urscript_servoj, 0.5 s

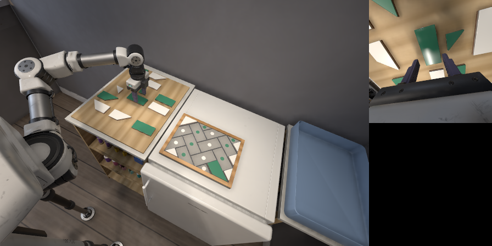R joints -72 104 79 107 73 96 39, 683 132 903, 0 0 -100, 97 24 0, 58. Torso joints 504. Base. Camera 302 -382 1537, 52 31 -80, 65 -75 13
servoj([-1.2618, 1.8093, 1.3738, 1.8706, 1.2804, 1.6822, 0.6769])
rq_move(120)
set_torso([0.504])
set_base([0.000, 0.000, 0.0000])

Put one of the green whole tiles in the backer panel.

servoj([-1.2765, 1.8058, 1.3799, 1.8609, 1.2917, 1.6799, 0.6883])
